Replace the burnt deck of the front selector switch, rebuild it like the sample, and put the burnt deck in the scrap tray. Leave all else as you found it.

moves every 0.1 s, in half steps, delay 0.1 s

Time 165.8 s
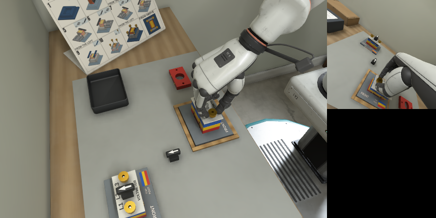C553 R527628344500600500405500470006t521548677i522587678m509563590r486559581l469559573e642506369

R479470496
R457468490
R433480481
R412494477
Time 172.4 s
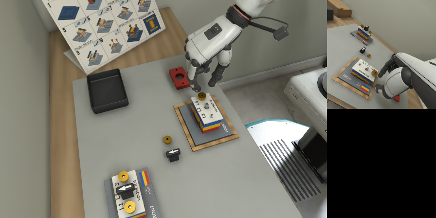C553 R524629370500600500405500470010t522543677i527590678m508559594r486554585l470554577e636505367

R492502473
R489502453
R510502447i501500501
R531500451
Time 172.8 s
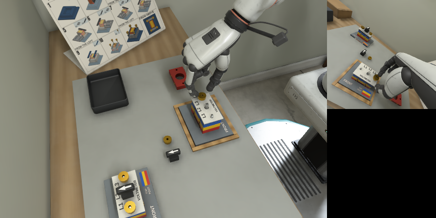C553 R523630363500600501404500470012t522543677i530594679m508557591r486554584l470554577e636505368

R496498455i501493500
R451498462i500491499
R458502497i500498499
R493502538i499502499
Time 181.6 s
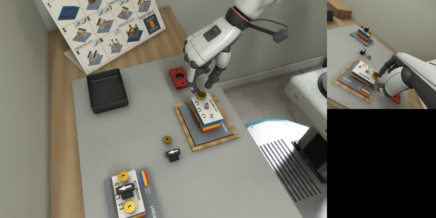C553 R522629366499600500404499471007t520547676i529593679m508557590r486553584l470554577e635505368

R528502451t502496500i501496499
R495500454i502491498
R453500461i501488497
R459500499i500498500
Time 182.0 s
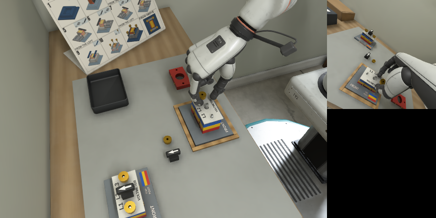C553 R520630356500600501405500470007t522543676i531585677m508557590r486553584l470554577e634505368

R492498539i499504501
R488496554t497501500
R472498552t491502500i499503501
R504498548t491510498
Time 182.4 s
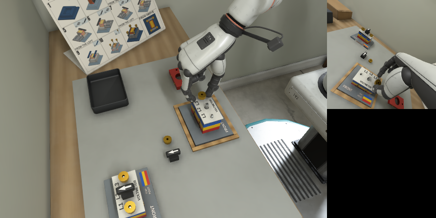C553 R517630364500600500405500470015t522537678i530589678m508557590r486553584l470554577e629505369

R549498538t495515497
R544498502t500504500
R511498464t503497501
R512502450i501499499
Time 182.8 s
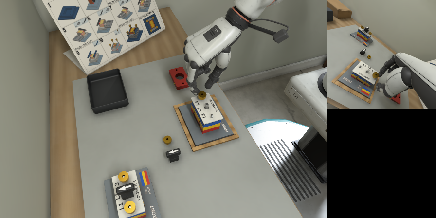C553 R522629366499600500404499470007t520547676i529593679m508557590r486553584l470554577e636505368

R528502454t502496500i501495498
R493500458i501491497
R451500462i500490497
R458500497i499499500
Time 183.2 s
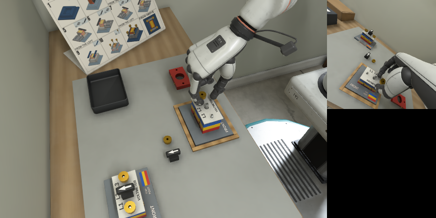C553 R520630356500600501405500470006t522543676i531585676m508557590r486553584l470554577e634505368

R491498537i499504501
R487496552i500505502
R472498552t489500500i500503501
R504498552t484504500
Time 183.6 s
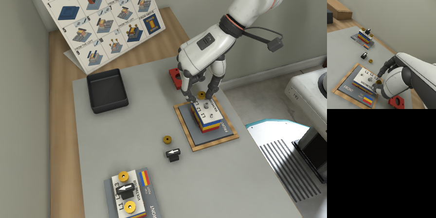C553 R517630364501600500405501470017t526535678i530589678m508557590r486553584l470554577e629505369

R546496540t489515497
R544498502t499506499
R511498464t504500500
R512502450t506497501
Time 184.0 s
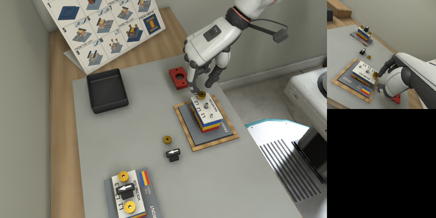C553 R522629367499600501404499471006t518546676i529591678m508557590r486553584l470554577e636505368

R528502448t504497500i502498500
R496500452i502495499
R453500461i501497500
R460500497
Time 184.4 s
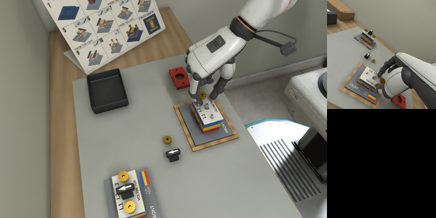C553 R520630356500600501405500470009t522543676i531590678m508557590r486553584l470554577e634505368

R496498538
R508496554t496501500
R502498549t489499501
R502500513t491502500
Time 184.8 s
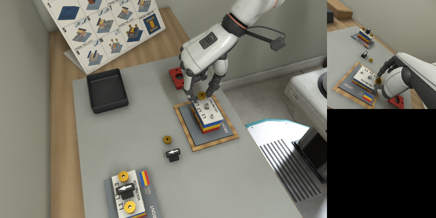C553 R520630364500600500405500470011t522542677i531591679m508557590r486553584l470554577e633505368

R511502482t498501500
R510502477t502501500
Rt503500500
Rt502500500
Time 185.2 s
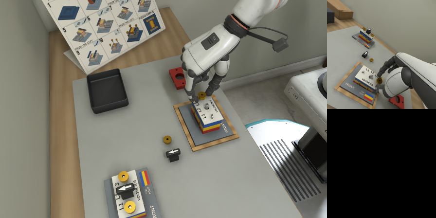C553 R521630361500600500405500470010t521543677i531591679m508557590r486553584l470554577e634505368

hold
Rt500505500i494501500m501505515r499504510l500502507
Rt500507499i490498499
Rt500502499i492496499
Ri497494499
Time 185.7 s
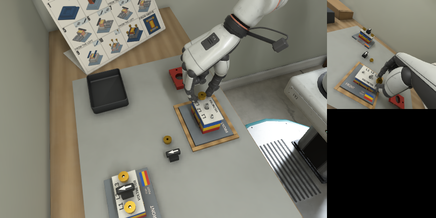C553 R521630362500600500405500470010t521545677i525591679m509561603r486556592l470555583e634505368

Ri500495500
Rt500503500i500499500
Rt501508498i501495498m500500498r500500498l500500499
Rt501513497i501491497m500499495r500500496l501500496
Rt502514496i502489497r500500496
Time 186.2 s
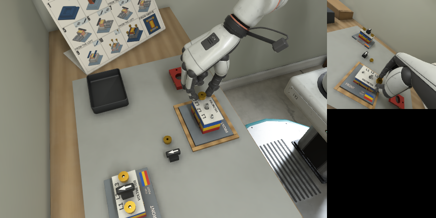C553 R521630362500600500405500470008t521545677i522587678m509562604r486557593l470556584e634505368

R500494500m500500495r500500496l501501496
R502490499m500500495r500500496l501501496
R502490499m500500496r500501496
Ri501488496m500500496r500501496l500501497
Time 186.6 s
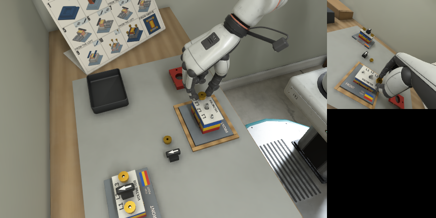C553 R521630362500600500405500470007t521546676i522587678m509562597r486557587l470557578e635505368

Rm500500496r500501496l500501497
Rm500500496r500501496l500501497
R500498500m500500496r500501496l500501497
R500490500
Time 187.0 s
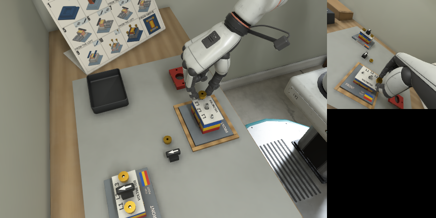C553 R521629361500600500405500470007t521546676i522587678m509562592r486558582l469558574e635505368

R497478500m500501497r499502498l500501499
R484470495
R463468488
R437478480
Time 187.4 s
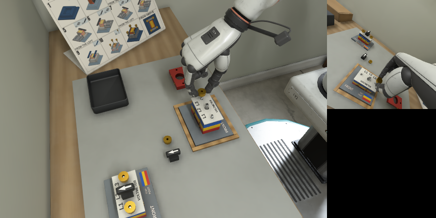C553 R519624360500600500405500470007t521546676i522587678m509563589r486560580l469559572e635505368

R417492473
R409506469
R411516469
R425540474
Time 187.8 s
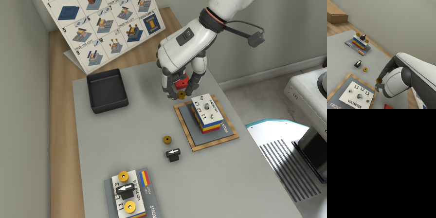C553 R501623355501600501405501470007t521546676i522587678m509563589r485560580l469559572e616507368

R447564480
R472580489
R489586496
R500570500
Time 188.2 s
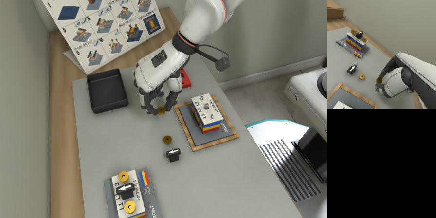C553 R491635351502600500405502470007t521546676i522587678m509563589r485560580l469559573e603510368

R504550502
R504530502
R503520500
R501508502
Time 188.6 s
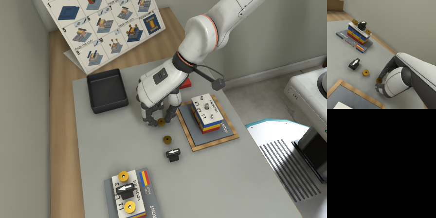C553 R490648351500600500405500470007t521546676i522587678m509563589r485560580l469559573e595513368

hold
hold
R501498502
hold
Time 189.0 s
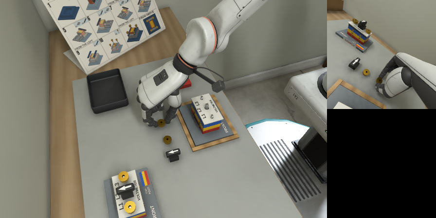C553 R490649351500600500405500470007t521546676i522586678m509563589r485560580l469559573e595513368

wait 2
Rt501511497i501491497m500501500r500501499
Rt501505499i501496499
Rt500499500i500501500m500499500r500499500
Rm500499500r500499500
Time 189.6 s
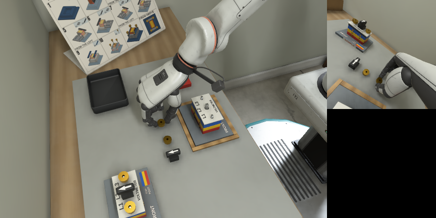C553 R490649351500600500405500470008t521546676i522587678m510564589r486561580l469559572e595513368

Rt500498500i499501500
Rt500498500i499502500
Rt500495500i499505500m500500501r500500501l500500501
Rt501494500i500509500m500497505r500499502l500500504
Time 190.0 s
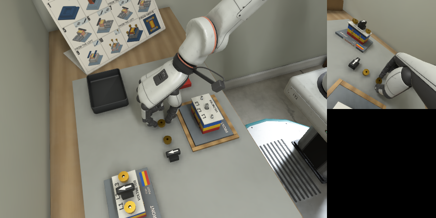C553 R490648351500600500405500470012t521543677i522589678m510563589r486560580l469559573e595513368

Ri500509500m500499509r501498508l500497507
Rt500497500i500504500r500499507l501498504
R502498499m499500509r500499504l502497505
R502486499m499500507r499500503l501498504
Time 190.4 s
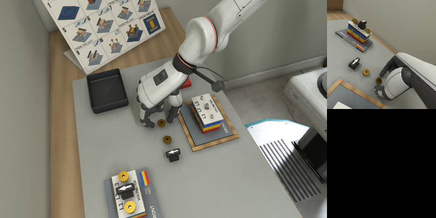C553 R490649351500600500405500470021t521537677i522598678m510562598r486558587l469557579e595513368

R503468500m499501506r500500503l501498504
R506440501i500499500m500501503r500500503l500500503
R508418501r500500503
R527410502r500500503
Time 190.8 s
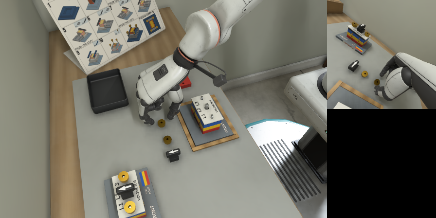C553 R491639351500600500405500470022t521536677i522598678m509562605r486557591l470555584e603510368

R552416503
R575436503
R590464502
R581486504
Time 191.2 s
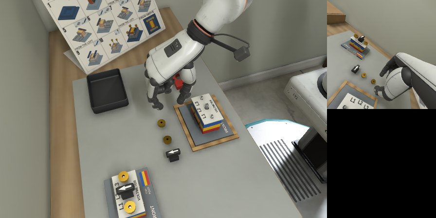C553 R503624351499600500404499470022t521536677i522597678m509562605r486557594l469555584e624506368

R560496502
R531502501
R513502500
hold
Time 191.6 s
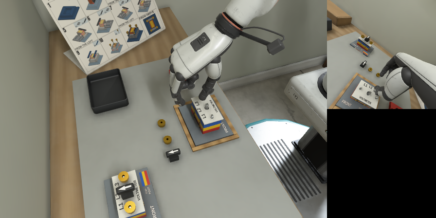C553 R514623352499600500405499470022t521536677i522597678m509562605r486557594l469555584e632505368

hold
Ri500500501
Rt500492502i500510503m499501509
Rt500475503i501525503m498507534
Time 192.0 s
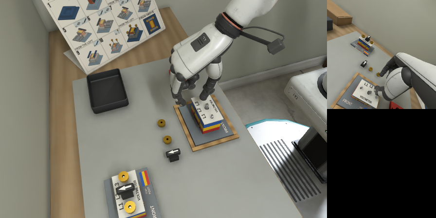C553 R514623352500600500405500470023t521536677i522599679m509561605r486557594l469555584e632505368

Rt500462501i505538500m498541562
Rt501462497i509536496m500572557
Rt500473495i507521496m502569531
Ri506510498m502544507
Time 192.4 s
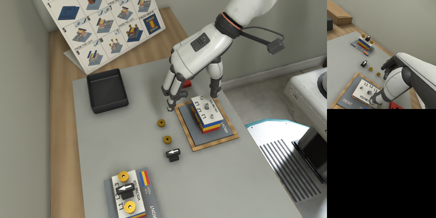C553 R514623352500600500405500470116t522493677i529643678m507619676r486557594l469555584e632505368

Rm501520500
hold
hold
hold
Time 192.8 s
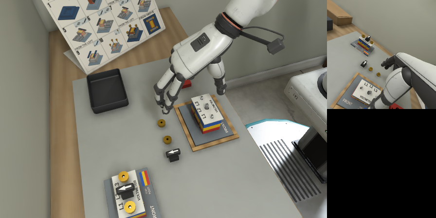C553 R514623352500600500405500470136t521484675i533648677m509649678r486557594l469555584e632505368

R508500501t500510502i500494501m500496500
R517500502t500515502i500488501m500490500
R528504504t500516501i500487500m500487500
R536508505t500512500i500489500m500487500
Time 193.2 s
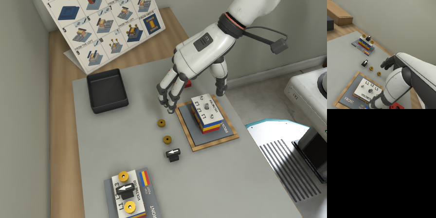C553 R517623352500600500405500470117t521499677i533636678m509639678r486557594l469555584e635505368

R536516505t500511500i501488500m500487500
R531526504t500513500i501488500m500488500
R518538501t500513500i500489500m500488500
R508546501t500510500i500488500m500488500
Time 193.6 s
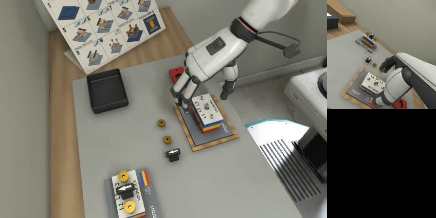C553 R523629352500600500405500470085t521515677i534620678m509623678r486557594l469555584e638505368

R503548500499500498500t500502500i500495500m500490500
R501546502t500502500i500495500m500495500
R500534503t500499500i500499500m500501500
R501524502t500505500i500496500m500499500r500500498l501500499
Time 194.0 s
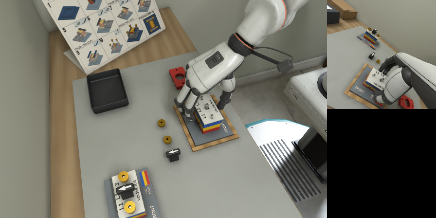C553 R523639353501600500405500470073t521519677i534613678m509614678r486557594l469555584e630505368

R503516500t500499500i500499500m501500500r499500500l501500500
R502512499t500504500i500497500m500497500r500500499
Rt500500499i500501500r500500501l500500501
Rt500501500m500499500
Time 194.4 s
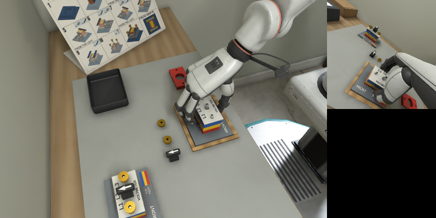C553 R524642352500600500405500470068t521522677i534611678m509612678r486557593l470555584e627505368

R501498502t500499500
hold
Rt500503500i500497500m500497500
Rt500505500i500495500m500495500
Rt500505500i500495500
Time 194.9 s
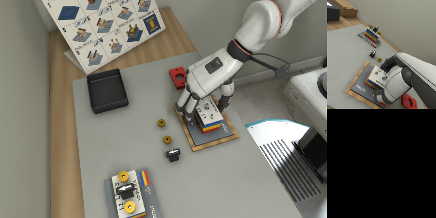C553 R524641353500600500405500470064t521524677i534609678m509609678r486557594l470555585e627505368

Rt500504500i500495500m500495500
Rt500504500i500495500m500495500
Rt500504500i500495500m500495500
Rt500504500i500495500m500496500
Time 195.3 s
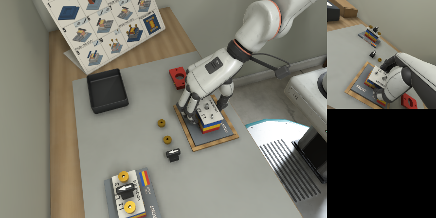C553 R524641353500600500405500470053t522528677i534603678m509603678r486557594l470555585e627505368

Rt500499500i500495500m500496500
Rt500503500i500498500m500499500
Rt501511498i499496499m500497499r500500497l500501497
Rt501519496i499493498m500494498r500500496l501501496
Rt501521496i499491498m499492498r500500496
